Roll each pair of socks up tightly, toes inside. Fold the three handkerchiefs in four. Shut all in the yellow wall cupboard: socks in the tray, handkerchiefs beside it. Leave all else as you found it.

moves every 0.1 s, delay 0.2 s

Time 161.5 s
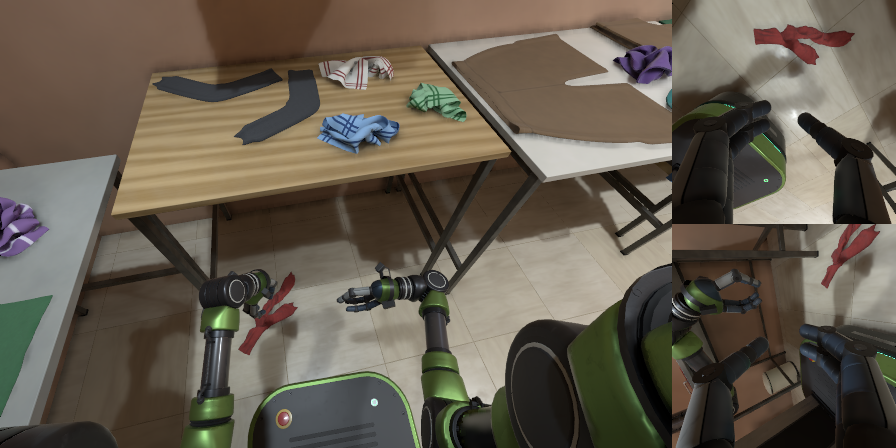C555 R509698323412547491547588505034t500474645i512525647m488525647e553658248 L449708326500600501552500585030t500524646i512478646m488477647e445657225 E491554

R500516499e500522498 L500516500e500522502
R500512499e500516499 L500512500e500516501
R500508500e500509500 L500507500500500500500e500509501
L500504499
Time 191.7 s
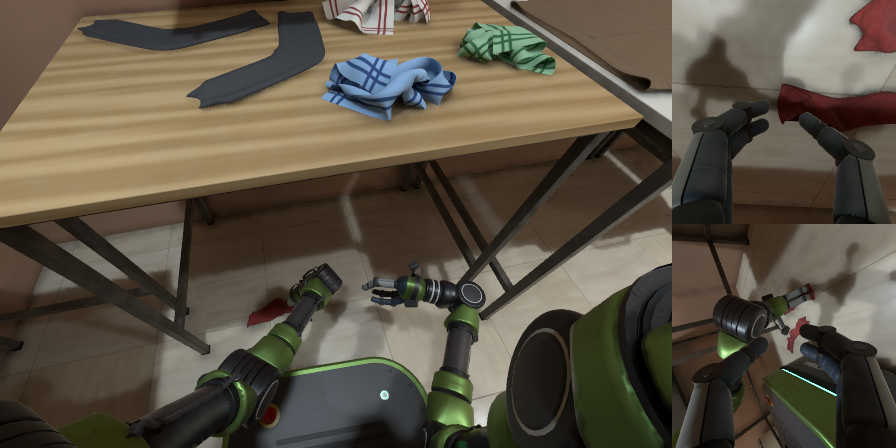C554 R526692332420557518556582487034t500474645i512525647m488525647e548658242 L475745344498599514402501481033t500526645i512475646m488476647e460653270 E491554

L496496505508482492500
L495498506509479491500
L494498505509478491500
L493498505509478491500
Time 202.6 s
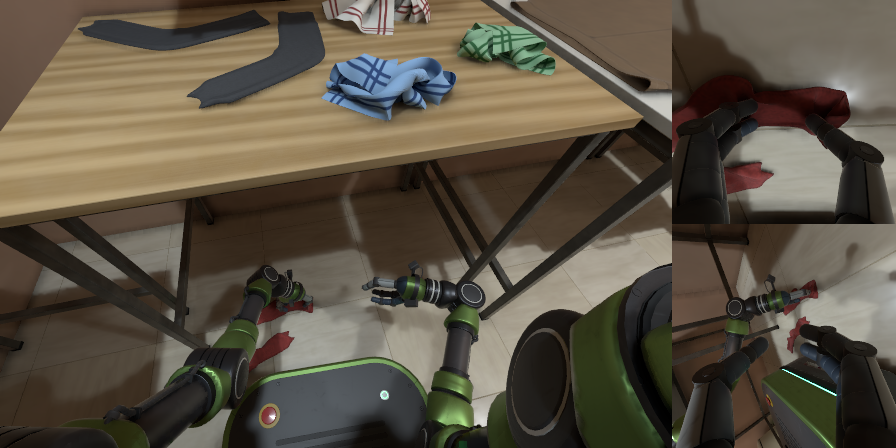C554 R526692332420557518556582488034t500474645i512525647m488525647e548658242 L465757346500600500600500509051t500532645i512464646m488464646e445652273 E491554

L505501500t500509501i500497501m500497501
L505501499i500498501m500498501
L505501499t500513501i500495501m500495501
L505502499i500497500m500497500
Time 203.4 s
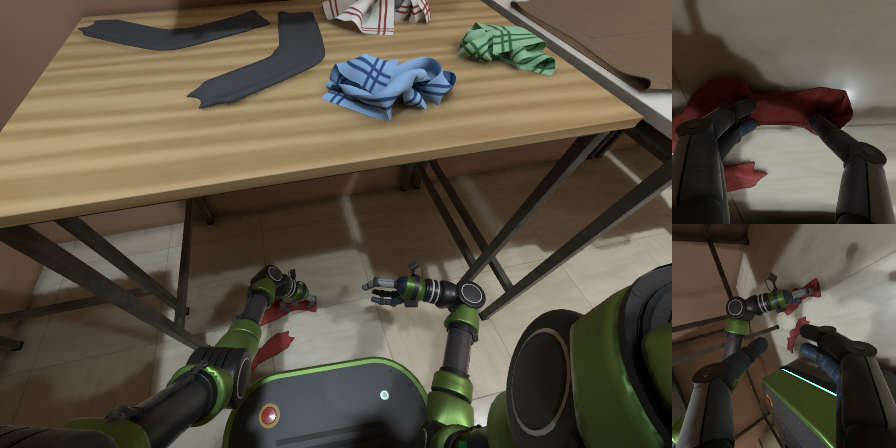C554 R526692332420557518556582488034t500474645i512525647m488525647e548658242 L467757346500600500600500509058t500537645i512462646m488462647e446652274 E491554

L504501499t500514499i500487500m500486499
L503501499t500503500i500486500m500485499
L503501499t500499500i500486499m500485499
L503501500t500498501i500486499m500488499
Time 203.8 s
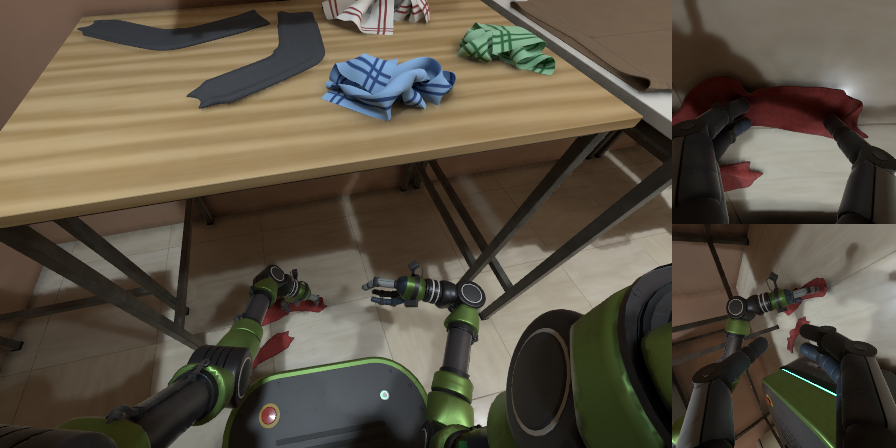C554 R526692332420557518556582487034t500474645i512525647m488525647e548658242 L469757346500600500600500509084t500555645i512454646m488454646e447652274 E491554

L504501500500500499500i500489499m500496500
Lm500500501
L502501499t500499500i500498500m500503501
L501501499t500492500i500509501m500509501
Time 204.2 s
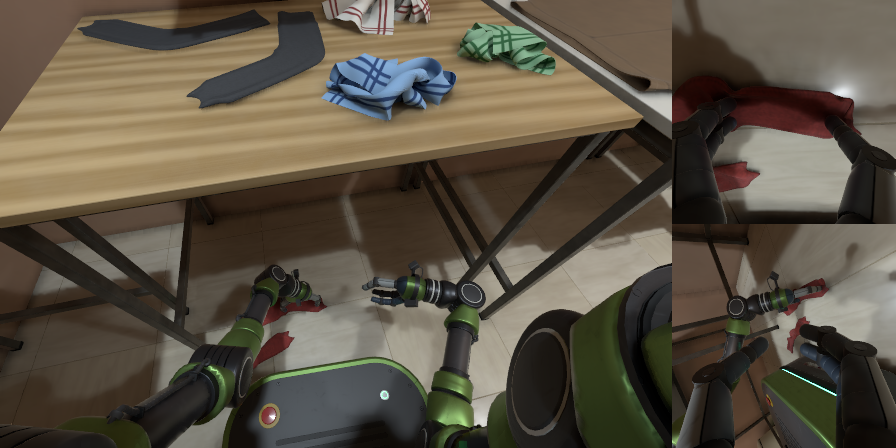C554 R526692332420557518556582487034t500474645i512525647m488525647e548658242 L470758346500600500600500509099t500555646i512440646m488439646e447652274 E491554

Lt500486500i500515502m500514502
Lt500482500i500519502m500517502
Lt500488499i500515501m500514501
Li500512500m500512500
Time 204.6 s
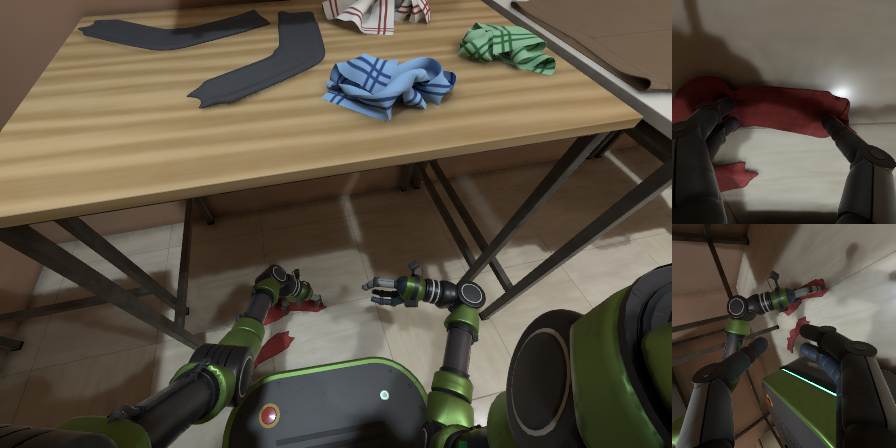C554 R526692332420557518556582488034t500474645i512525647m488525647e548658242 L471758346501600500600499509089t500549646i512442646m488443646e447652275 E491554

Lt500497499i500510499m500510499
hold
Lt500499500i500507500m500507500
hold
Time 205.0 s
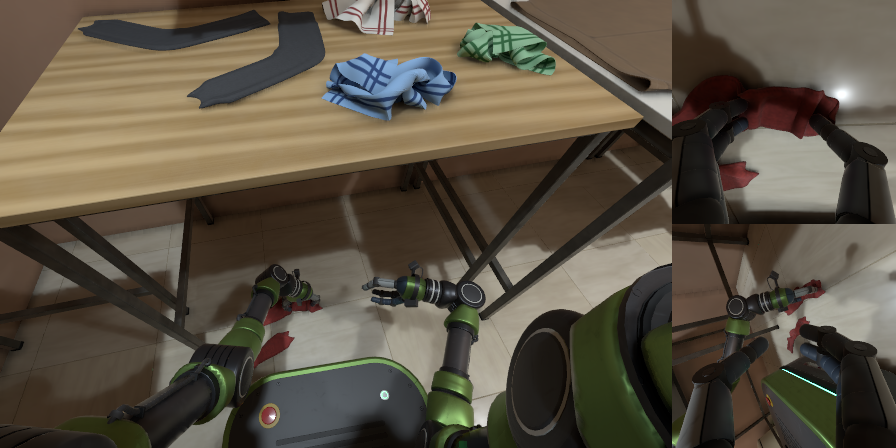C554 R526692332420557518556582487034t500474645i512525647m488525647e548658242 L470757346500600500600500509066t500537645i512454647m488453647e447652275 E491554

hold
L501495498t500501500i500503500m500503500
L501487498t500503500
L500481499t500506501i500501500m500501500
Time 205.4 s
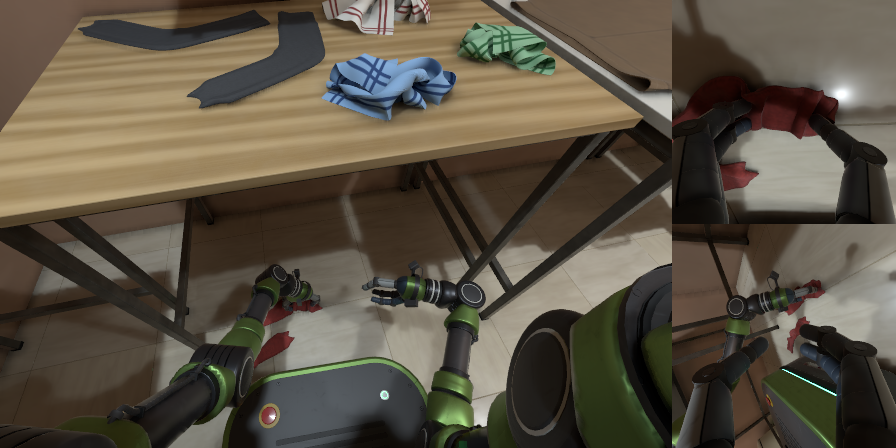C554 R526692332420557518556582488034t500474645i512525647m488525647e548658242 L471757346500600500600500509062t500536645i512457646m488457646e447652275 E491554

L499478501t500504501i500501500m500501500
L498482498500499500500m500501500
L497486495500497500500t500498500i500502500m500502500
L493490489500495500500t500497499i500502500m500502500
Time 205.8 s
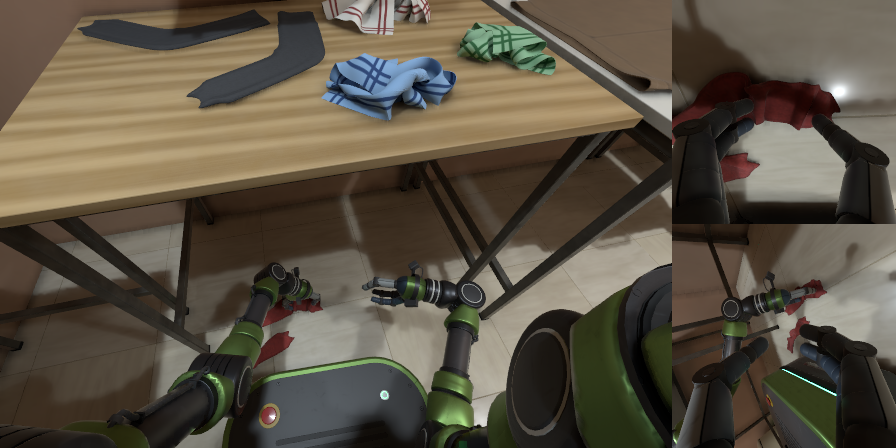C554 R526692332420557518556582488034t500474645i512525647m488525647e548658242 L471753346501600500600499509065t500541646i512459646m488459646e447654270 E491554

L489492483500493500500t500499500i500501500m500501500
L485494477500493500500t500499500i500501500m500501500
L482495472500493500500t500494500i500505500m500505500
L480496469500493500500t500495500
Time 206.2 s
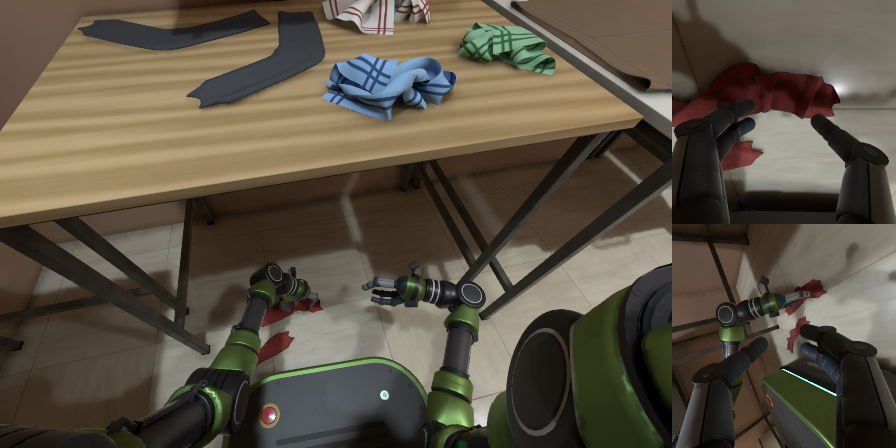C554 R526692332420557518556582487034t500474645i512525647m488525647e548658242 L469749343501600500599499513061t500539645i512461646m488460646e446656263 E491554

L480496468500492500500t500495500i500505500m500505500
L481498468500492500500t500497500i500505500m500505500
L482500469500492500500t500496500i500505500m500505500
L482502470500491500500t500496500i500505500m500505500
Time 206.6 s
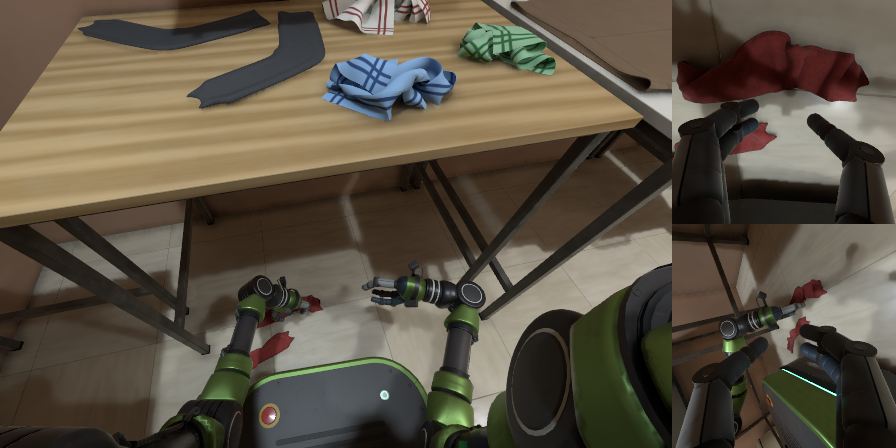C554 R526692332420557518556582488034t500474645i512525647m488525647e548658242 L463747334501600500598499522052t500534645i512465646m488465647e445658250 E491554

L483505470500491500500t500498500i500501500m500501500
L484507471500491501500t500493498i500505499m500505499
L486510473500491501500t500495500i500505500m500505500
L489512480500492501500
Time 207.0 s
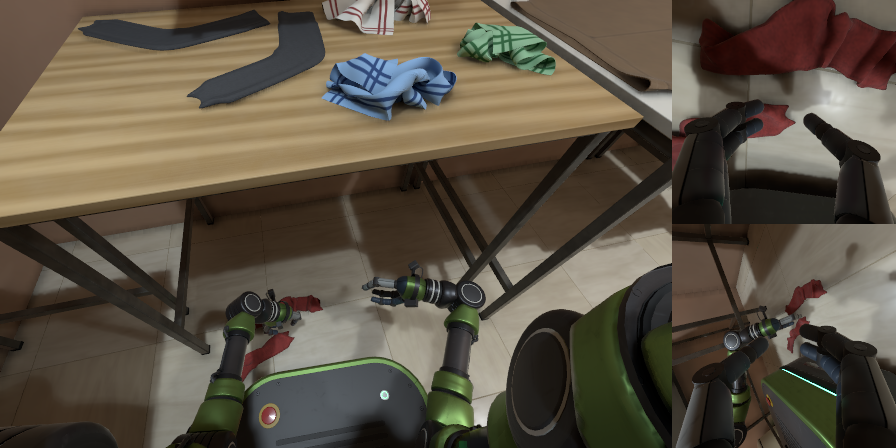C554 R526692332420557518556582488034t500474645i512525647m488525647e548658242 L457748324502600500595499531044t500530645i512470646m488469647e445659239 E491554

L493513487500493500500t500500501i500501500m500501500
L497515494500495500500t500494499i500504499m500505499
L499518497t500499500i500501500m500501500
L500516499t500494498i500504499m500504499
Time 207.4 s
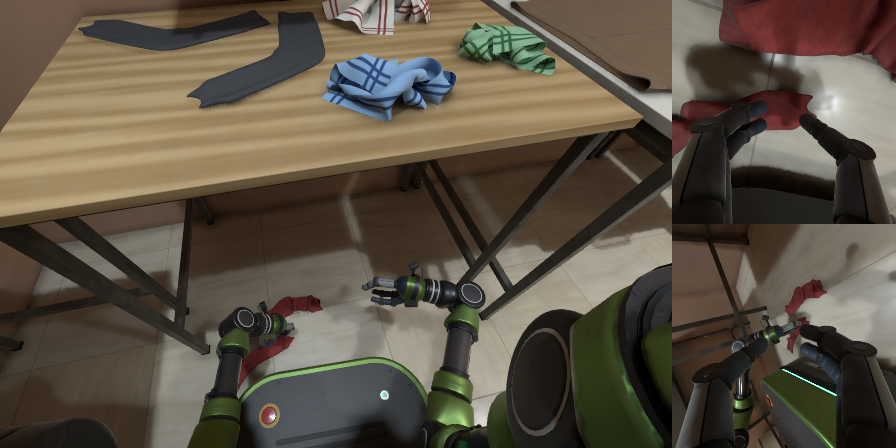C554 R526692332420557518556582487034t500474645i512525647m488525647e548658242 L453751316501600500592499540035t500526645i512474646m488474646e446659232 E491554

Lt500502501i500500501m500500501
hold
hold
hold
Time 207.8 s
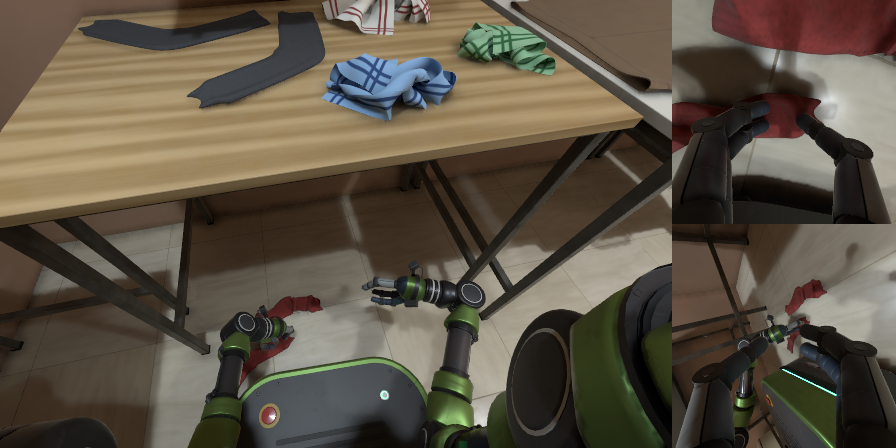C554 R526692332420557518556582487034t500474645i512525647m488525647e548658242 L452757316501600500591499542028t500522644i512477646m488477646e446659234 E491554

Lt500501500
L500500500
L500501500
L500503500
L500503500
L500504500
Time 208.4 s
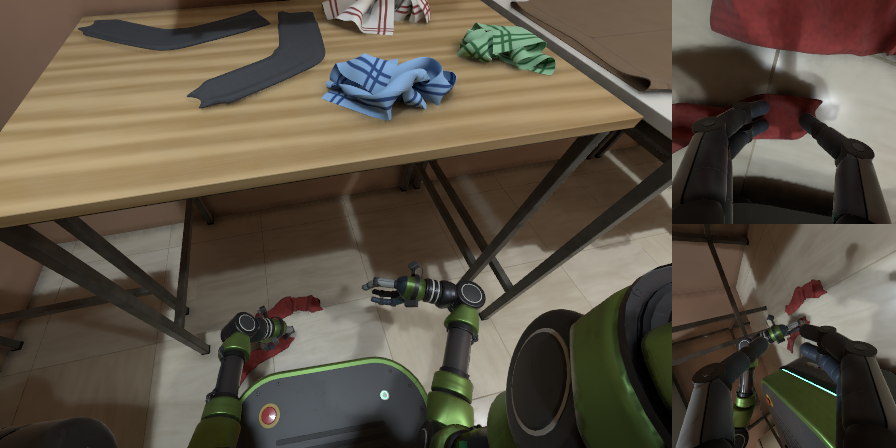C554 R526692332420557518556582487034t500474645i512525647m488525647e548658242 L453757316501600500591499542032t500525646i512476647m488476647e445659234 E491554

L500504499
hold
L500503499
L500502499
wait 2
Lt500499500i500501500m500501500
Lt500498500
Lt500495498i500504499m500504499
Lt500492497i500506498m500507498
Lt500492497i500507498
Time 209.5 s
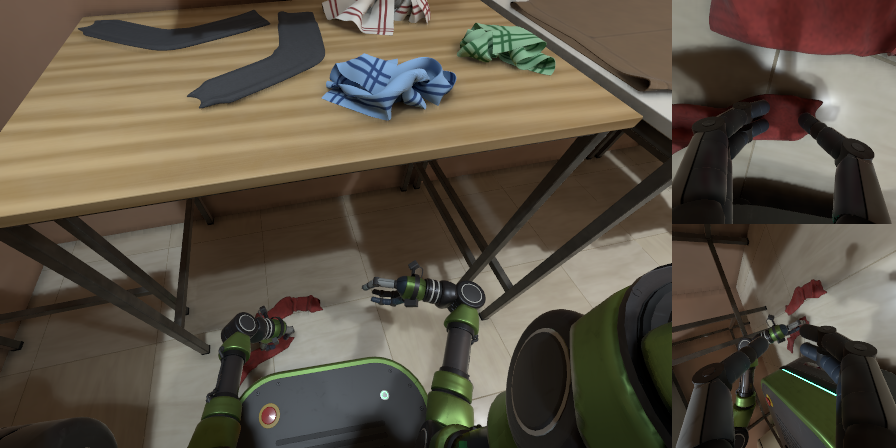C554 R526692332420557518556582488034t500474645i512525647m488525647e548658242 L452757316501600500591499542031t500524645i512476646m488476646e445659234 E491554

L500502500i500505499
Lt500497500i500504500m500504500
L501502500t500498500
Lt500498500i500503500m500503500
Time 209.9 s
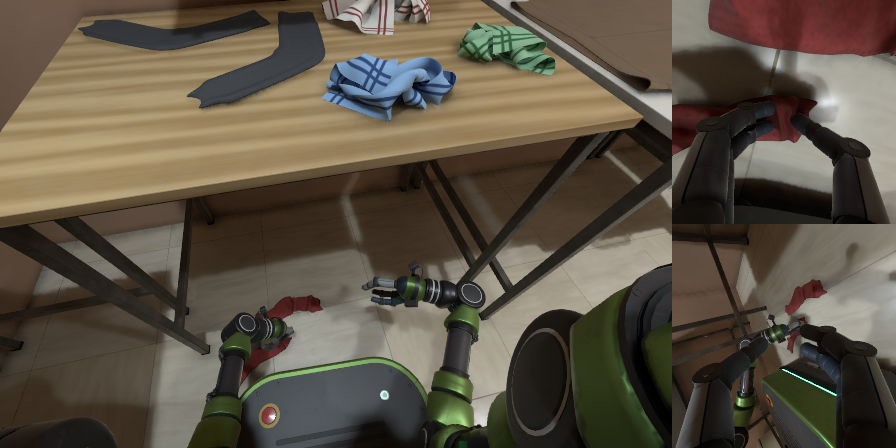C554 R526692332420557518556582488034t500474645i512525647m488525647e548658242 L452758316501600500591499542017t500516642i512482645m488482645e445659234 E491554

Lt500497500i500503500m500503500
Lm500504500
Li500503500
Lt500498500i500503500m500504500
Lt500498500i500503500
Lt500498500i500503500m500504500
Lt500498500i500503500
Lt500498500i500504500m500504500
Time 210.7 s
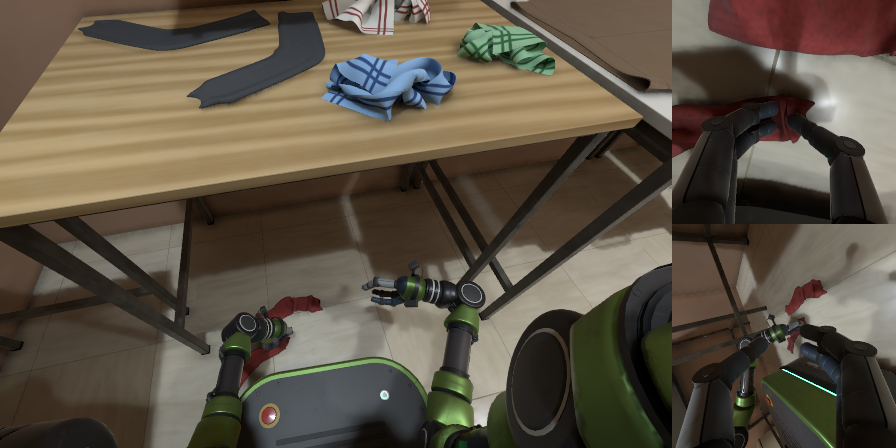C554 R526692332420557518556582488034t500474645i512525647m488525647e548658242 L452758316501600500591500542009t500512643i512486645m488486645e445659234 E491554

Lt500498499
Lt500497499i500503499m500504499
Li500503499
hold
L500502499
Li500502500
hold
Lt500499500i500502500
hold
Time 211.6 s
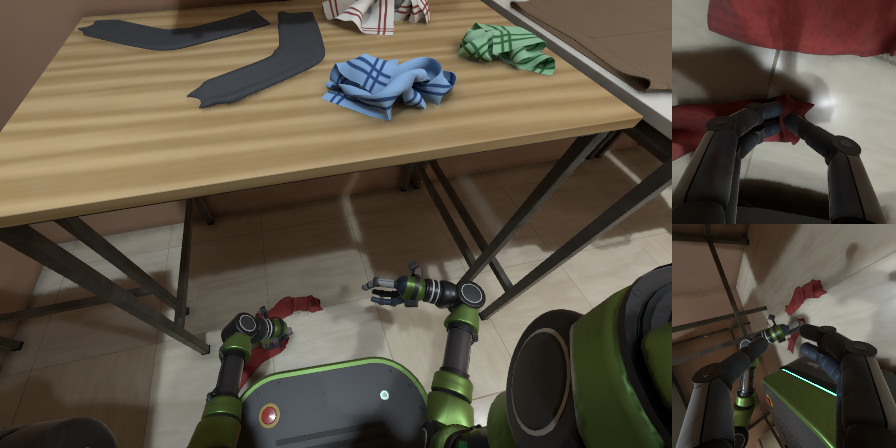C554 R526692332420557518556582488034t500474645i512525647m488525647e548658242 L452758316501600500591499542001t500508642i512490644m488490644e445659234 E491554

hold
L500492500i500502500m500502500
L500485500
L500477502t500498500i500502500
L500474503
L499473507500502500500i500502500m500501500
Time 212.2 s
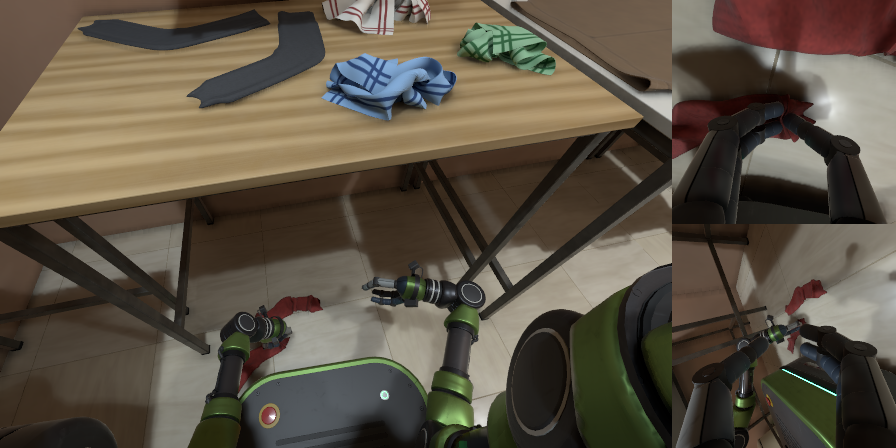C554 R526692332420557518556582487034t500474645i512525647m488525647e548658242 L452755316501600500591499542000t500508642i512491644m488492644e446659233 E491554

L499474510500503500500t500498500m500502500
L497473517500505500500i500502500
L496473523500505500500
L495473528500506500500t500498499i500503499m500502500
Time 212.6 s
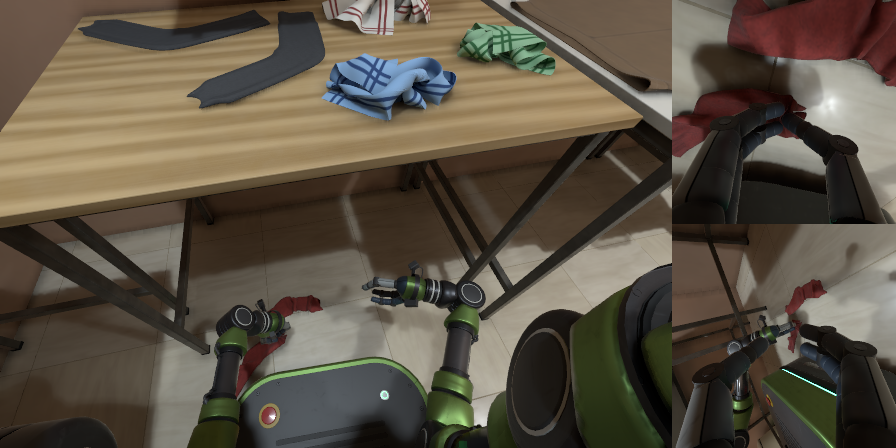C554 R526692332420557518556582487034t500474645i512525647m488525647e548658242 L452747318501600500592499540000t500506643i512492645m488493644e446659231 E491554

L495476531500506500500t500497499
L495481532500506501500i500503499
L496486531500507501500m500503499
L502493529500508500500
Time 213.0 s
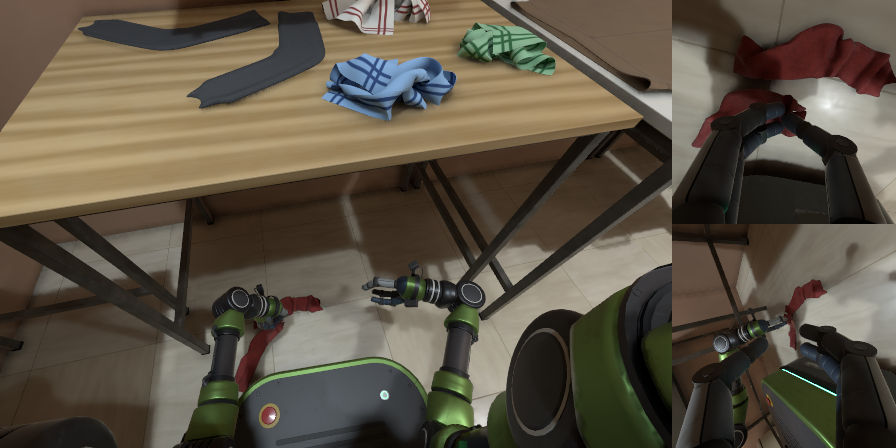C554 R526692332420557518556582487034t500474645i512525647m488525647e548658242 L451738327501600500594499534000t500506643i512492645m488493645e445659237 E491554

L509499528500509500500i500504499
L519505527500509500500
L526509526500509500500
L530512522500509500500t500496499
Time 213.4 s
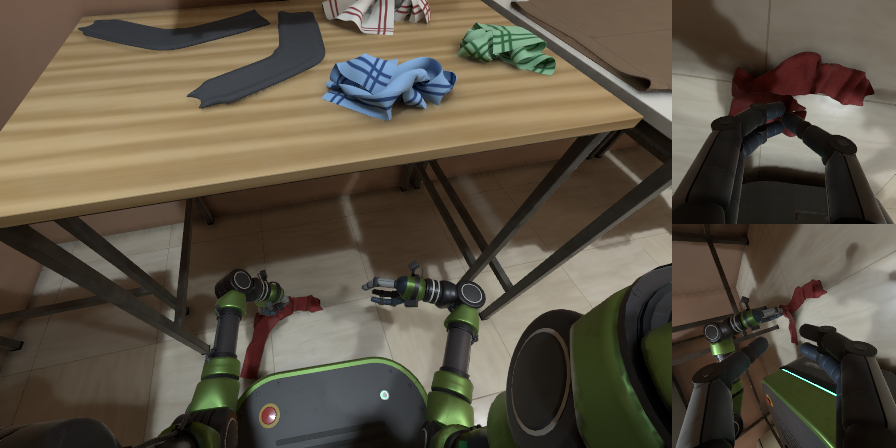C554 R526692332420557518556582487034t500474645i512525647m488525647e548658242 L452736337500600500597500525000t500506643i512493645m488493645e444658248 E491554

L531513517500508500500
L530515511
L529517508m500503499
L527519505
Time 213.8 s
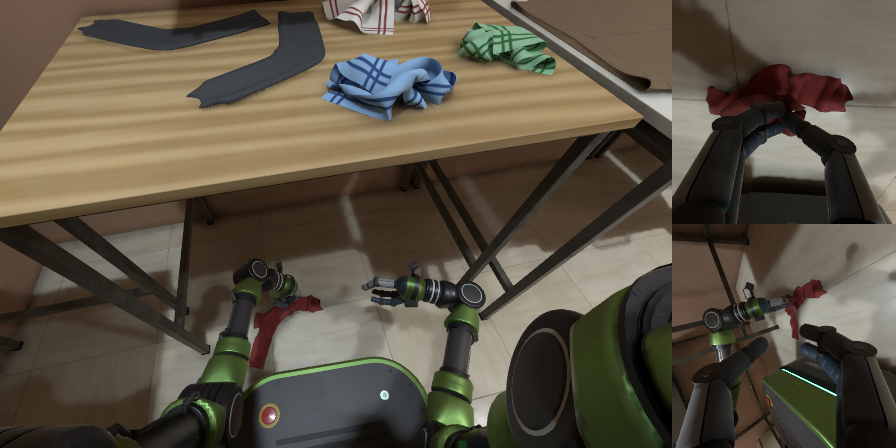C554 R526692332420557518556582487034t500474645i512525647m488525647e548658242 L461741344500600499599500516000t500506643i512493646m488493645e444657259 E491554

L526520504m500504499
L522520503i500504498
L519521503
L514521502t500496498i500505498
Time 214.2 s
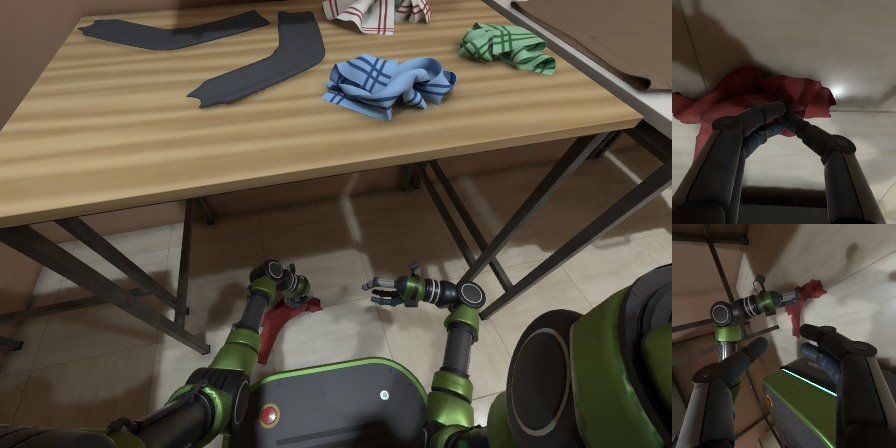C554 R526692332420557518556582487034t500474645i512525647m488525647e548658242 L470747345500600499599500515000t500506644i512493646m488493645e446655265 E491554

L510521502
L506515501
hold
hold
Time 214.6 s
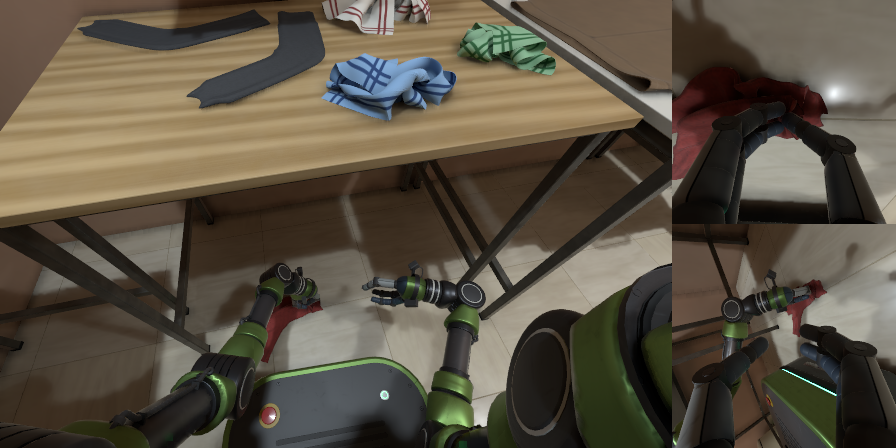C554 R526692332420557518556582487034t500474645i512525647m488525647e548658242 L475754346500600499599500515000t500506643i512493645m488494645e448653270 E491554

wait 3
Lt500497499i500503499m500503499
L500501500t500501500i500499500m500499500
Lt500507502i500494501m500494501
L500502500t500508502i500494501m500493501
Lt500511502i500491501m500490501
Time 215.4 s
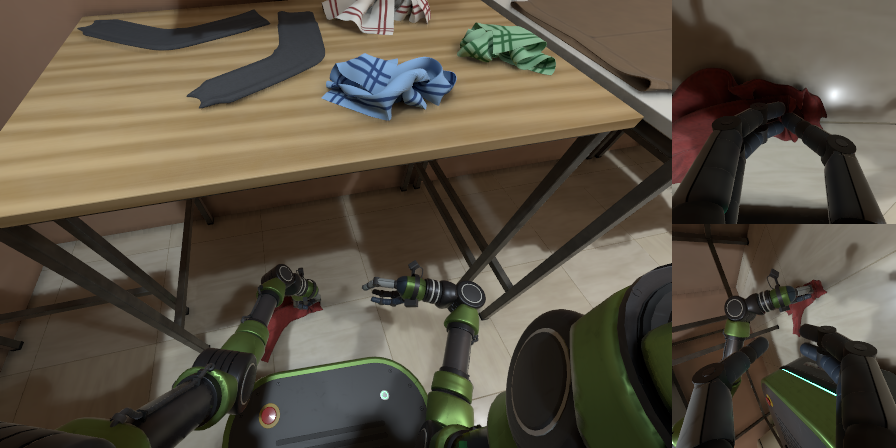C554 R526692332420557518556582487034t500474645i512525647m488525647e548658242 L475756347500600499599500515000t500506644i512493645m488494645e449653272 E491554

L500501500t500506501i500496501m500495501
Lt500509500i500494500m500493500
L499500500m500496500
Lt500510500i500494500m500494500
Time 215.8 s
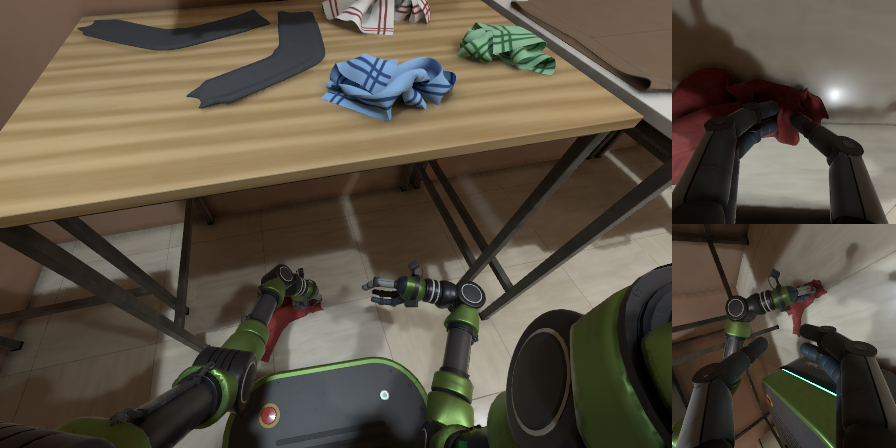C554 R526692332420557518556582487034t500474645i512525647m488525647e548658242 L475756346500600499599500515014t500516645i512485647m488485646e449652273 E491554

L498499500t500508500
L498499499t500509500i500494500m500494500
Lt500507500m500496500
Lt500503500
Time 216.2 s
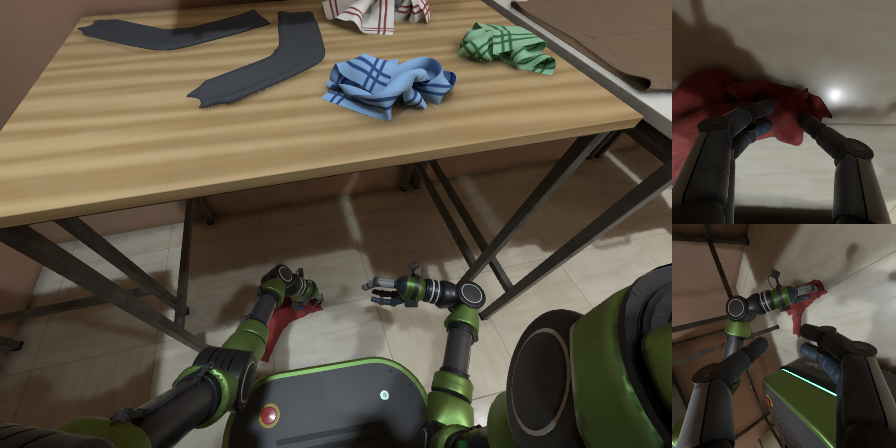C554 R526692332420557518556582487034t500474645i512525647m488525647e548658242 L475756347500600499599500515028t500525645i512480647m488480647e449652273 E491554

Li500501500m500501500
Lt500495499i500504499m500504499
Lt500491499i500507499m500506499
Lt500491498i500507498m500507498
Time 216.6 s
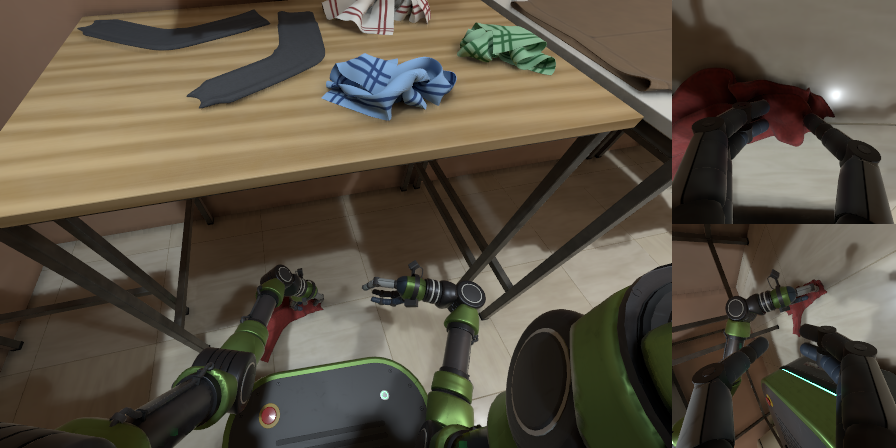C554 R526692332420557518556582487034t500474645i512525647m488525647e548658242 L475756346500600499599500515037t500530645i512477646m488477647e449653273 E491554

Lt500493499i500505499
Lt500497500i500503500m500503500
Lt500500501i500501501
Lm500500501
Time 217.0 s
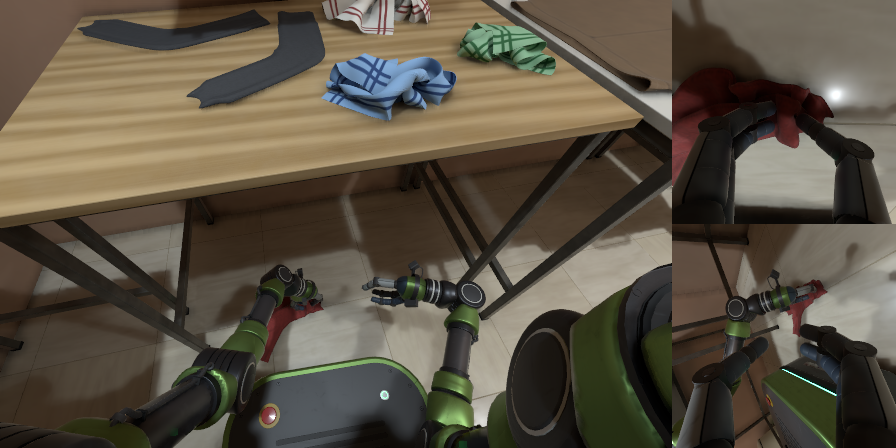C554 R526692332420557518556582487034t500474645i512525647m488525647e548658242 L475756346500600499599500515020t500521644i512484645m488483645e449653273 E491554

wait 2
Lt500502501i500497501m500498501
L501499500t500504501i500493501m500494501
L502498500t500507501i500489501m500490501
Li500491500m500491500
L502498499
L501499499
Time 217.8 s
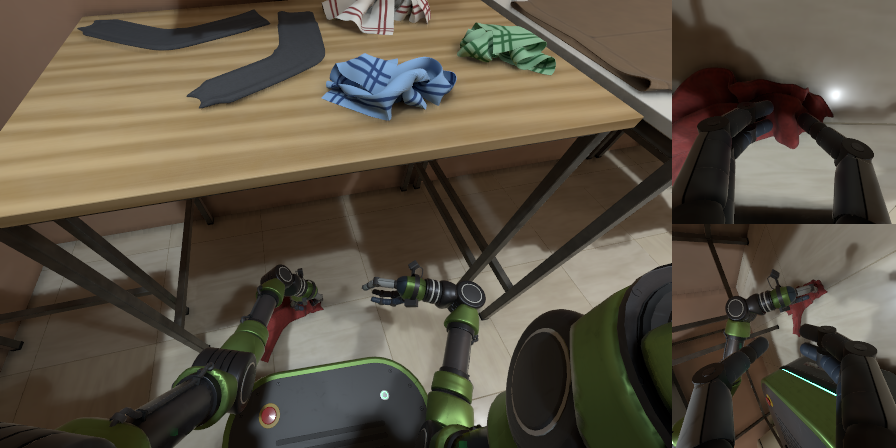C554 R526692332420557518556582487034t500474645i512525647m488525647e548658242 L475756346500600499599500515029t500525645i512478647m488479647e449653273 E491554

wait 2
L500500500
L500501500
L500502500
L500503500
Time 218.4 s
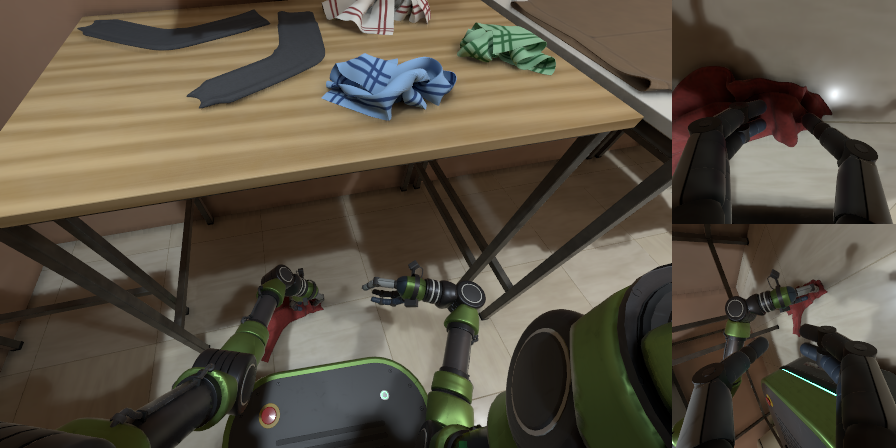C554 R526692332420557518556582487034t500474645i512525647m488525647e548658242 L475756346500600499599500515039t500528646i512473646m488473646e449653272 E491554

L500504500
L500504500
L500504500
L500504500
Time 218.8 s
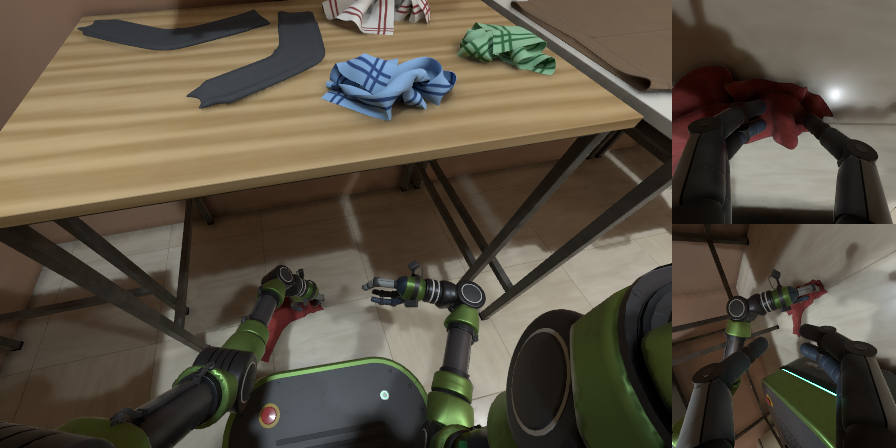C554 R526692332420557518556582487034t500474645i512525647m488525647e548658242 L475757346500600499599500515039t500528646i512473646m488473646e449652273 E491554

Lm500499501
L500502499
Li500500501
hold
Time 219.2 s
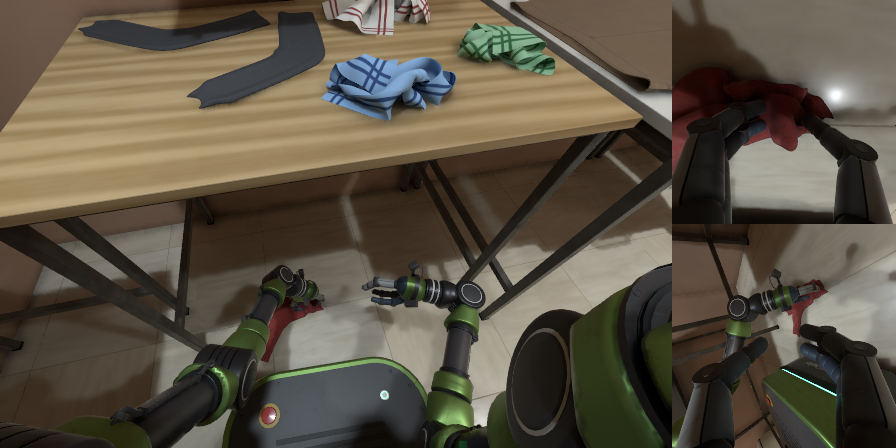C554 R526692332420557518556582488034t500474645i512525647m488525647e548658242 L475757347500600499599500515039t500528646i512473646m488473646e449652274 E491554

hold
Lt500499500i500499501
L500502499500501499500t500493498i500504499m500505499
Lt500487496i500509498m500510498
Lt500483495i500513497m500513497
Li500512498m500512497
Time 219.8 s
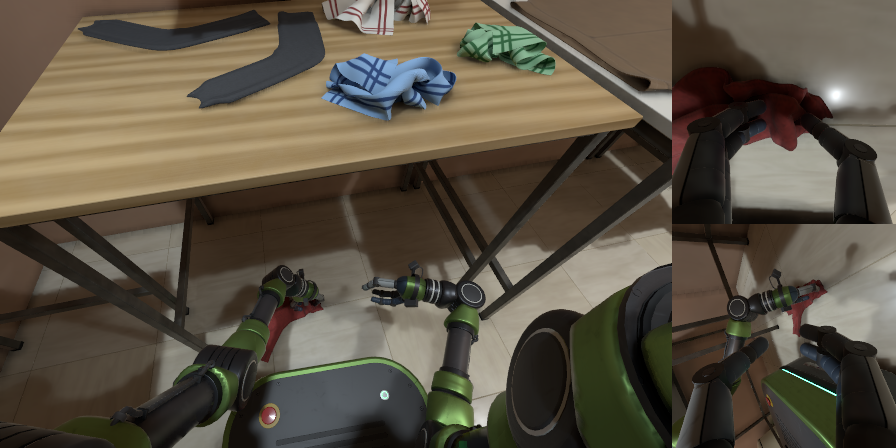C554 R526692332420557518556582488034t500474645i512525647m488525647e548658242 L475757346500600499599501515034t500525645i512473646m488474646e449652274 E491554

Lt500492498i500510499m500509498
L500501500t500498500i500505500m500505500
L500501500t500502502i500501501m500501501
L500502500t500503503m500499502
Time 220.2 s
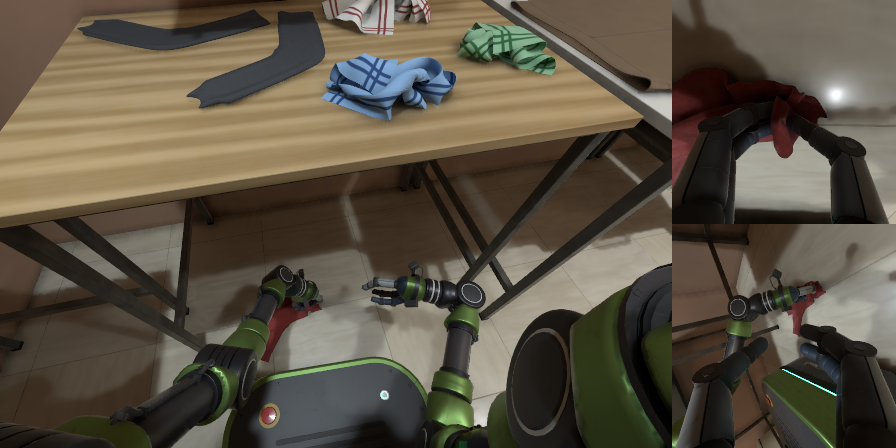C554 R526692332420557518556582487034t500474645i512525647m488525647e548658242 L475758346500600499599500514008t500510641i512485644m488486643e449652274 E491554

Lt500504503i500499502m500498502
Li500498502
Lt500502501
Lt500502501m500498501
Lt500503501i500497501m500497501
L500502499t500506501i500495502m500494502
Lt500507501i500494502m500493502
Lt500507501i500494502m500493502
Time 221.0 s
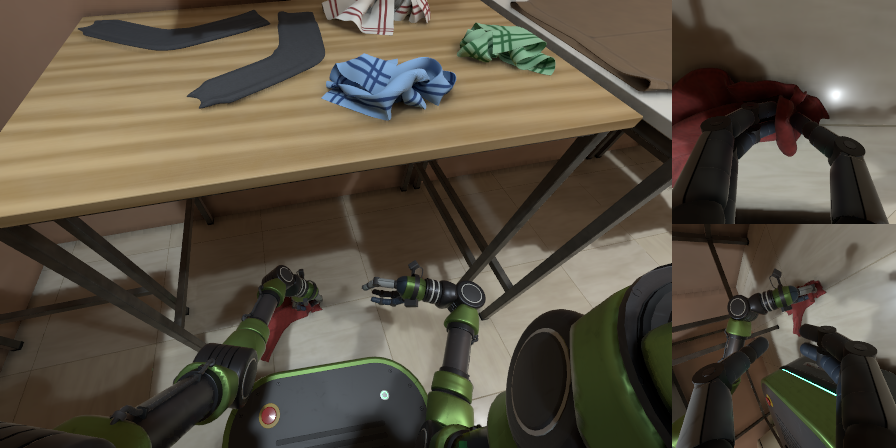C554 R526692332420557518556582488034t500474645i512525647m488525647e548658242 L475758347500600499599500514013t500515644i512485645m488486645e449652275 E491554

L499502499t500505501i500493502m500492502
Lt500501501i500496502m500496502
L499502499t500496499i500500501m500500501
Lt500492498i500503500m500504500
Lt500489496i500506499m500506498
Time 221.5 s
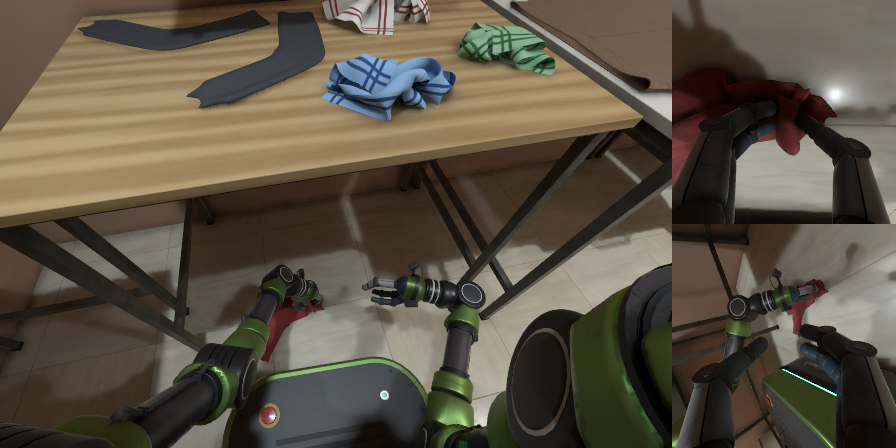C554 R526692332420557518556582488034t500474645i512525647m488525647e548658242 L475757347500600499599500514021t500521645i512483645m488483645e449652274 E491554

Lt500489496i500507498m500507498
Lt500491497i500507498m500508498
Lt500493498i500507498m500507498
Lt500494498i500507498m500507498
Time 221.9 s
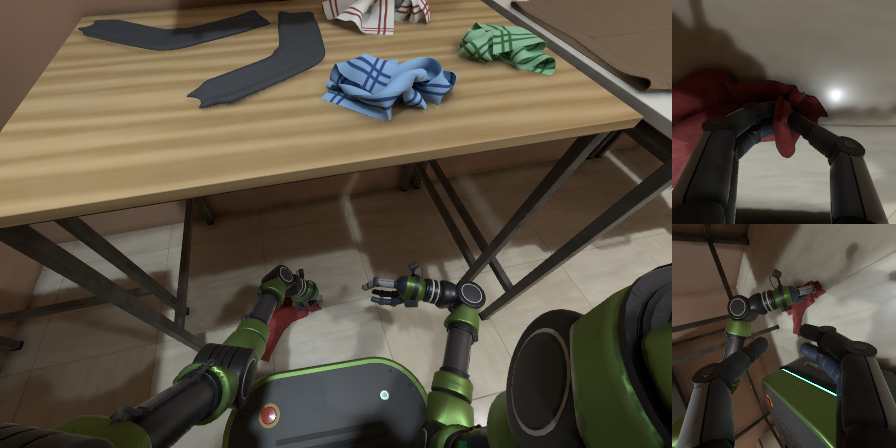C554 R526692332420557518556582488034t500474645i512525647m488525647e548658242 L475758346500600499599500514006t500511642i512487644m488488644e449652274 E491554

L500502499t500494498
Lt500495498i500505499m500506499
Lt500496499m500505499
Lt500497500i500503500m500504500
L501503499t500495498i500505499m500505498
Lt500492496i500507498m500508497
L501502499t500491496i500508498
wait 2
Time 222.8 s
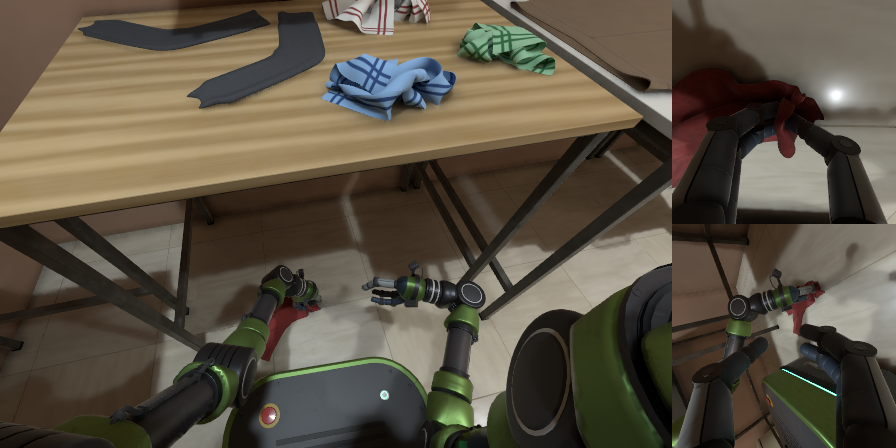C554 R526692332420557518556582488034t500474645i512525647m488525647e548658242 L475758347500600499599500514001t500508642i512490644m488490644e449652275 E491554

hold
Lm500509497
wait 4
L500492499
L500484499
L499476499i500508497
L498471499500499500500t500491496
L496468498500498500500
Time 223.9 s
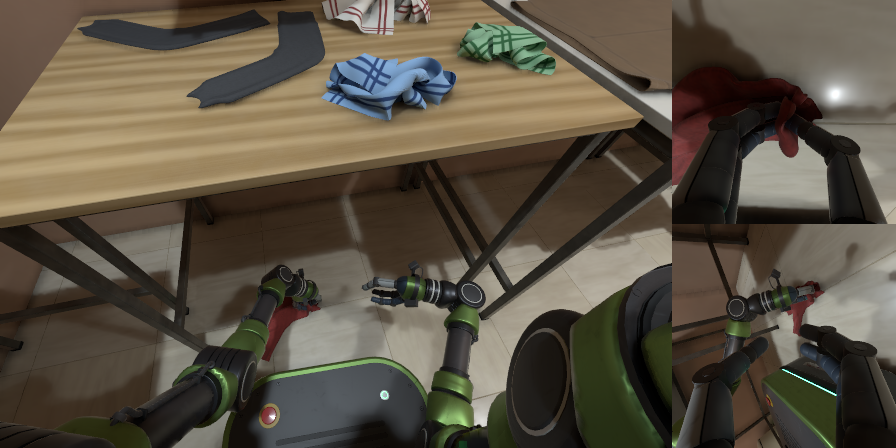C554 R526692332420557518556582487034t500474645i512525647m488525647e548658242 L475756346500600499599500514000t500508643i512491645m488491645e449653272 E491554

L495466498501496500500
L493465497501496500500
L491466495500495500500
L490467494500495500500
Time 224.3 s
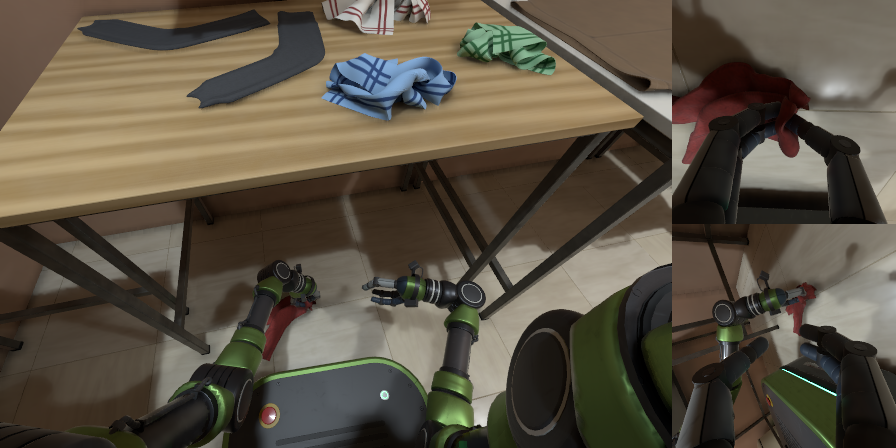C554 R526692332420557518556582487034t500474645i512525647m488525647e548658242 L474746346500600500599500516000t500508643i512491645m488491645e448655265 E491554

L489469494500495500500
L488471493500496500500
L489475493500497500500
L492482495
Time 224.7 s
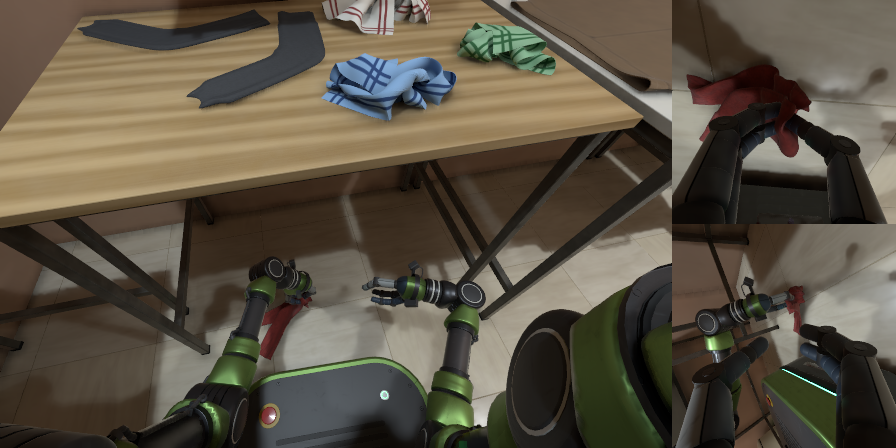C554 R526692332420557518556582487034t500474645i512525647m488525647e548658242 L471735344500600500598500521000t500508643i512491645m488491645e446657257 E491554

Lm500509497
hold
hold
Lt500490496i500508497
